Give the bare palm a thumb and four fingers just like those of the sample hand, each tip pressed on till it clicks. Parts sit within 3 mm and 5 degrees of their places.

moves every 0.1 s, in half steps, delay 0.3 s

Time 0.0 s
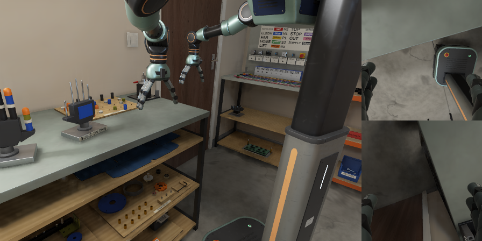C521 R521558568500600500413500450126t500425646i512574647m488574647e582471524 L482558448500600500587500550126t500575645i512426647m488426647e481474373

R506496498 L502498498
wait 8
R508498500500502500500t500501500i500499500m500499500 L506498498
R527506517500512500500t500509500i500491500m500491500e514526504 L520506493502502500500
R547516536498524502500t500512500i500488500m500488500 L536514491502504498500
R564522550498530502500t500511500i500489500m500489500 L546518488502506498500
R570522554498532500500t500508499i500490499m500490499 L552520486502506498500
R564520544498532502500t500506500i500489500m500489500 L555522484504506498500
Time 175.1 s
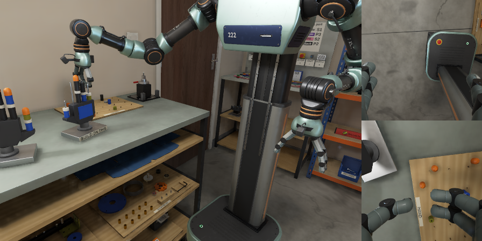C521 R402557488495600504429493570021t500480629i512519631m488519631e471518525 L604590407500600500432500573126t500575645i512426647m488426647e670520449

R552556579499510498500
R550554575499508498500
R543548566499506498500
R534536552499504498500
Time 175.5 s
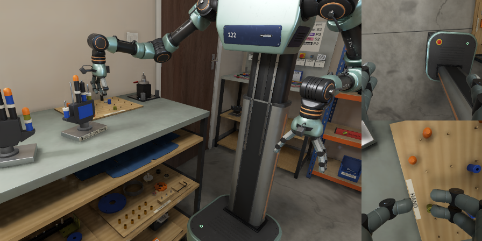C521 R413570505496600504435494576021t500480629i512519631m488519631e479514549 L604590407500600500432500573126t500575645i512426647m488426647e670520449

R527526538
R518514522
hold
hold
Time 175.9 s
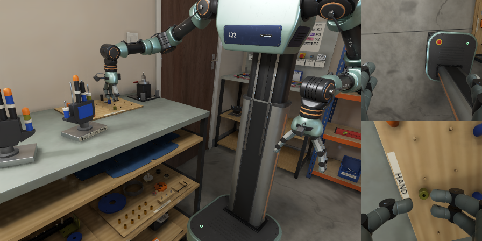C521 R420578517497600504438495578021t500480629i512519631m488519631e483505563 L604590408500600500432501573126t500575645i512426647m488426647e670520449

R500498500
R500502500
R499518498
R498534496
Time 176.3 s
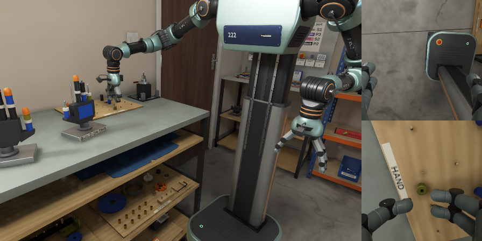C521 R421579518497600504438495578021t500480629i512519631m488519631e483503564 L604590407500600500432501573126t500575645i512426647m488426647e670520449

R500542496
R499536498
R502526499
R502516499
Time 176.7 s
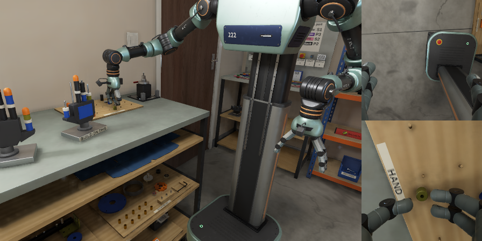C521 R420585517497600504438495578021t500480629i512519631m488519631e485511561 L604590407500600500432501573126t500575645i512426647m488426647e670520450

hold
R502500499
hold
hold
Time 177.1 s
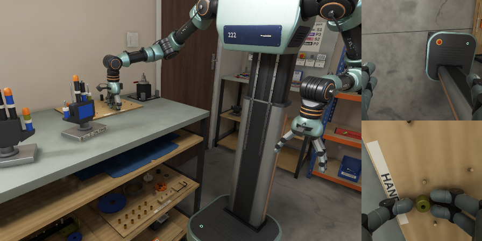C521 R420590517497600504438495578021t500480629i512519631m488519631e486514558 L604590407500600500432501573126t500575645i512426647m488426647e670520450

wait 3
R501496497
hold
R502498499
hold
Rt500504500i500496500m500496500
Rt500505500i500495500m500495500
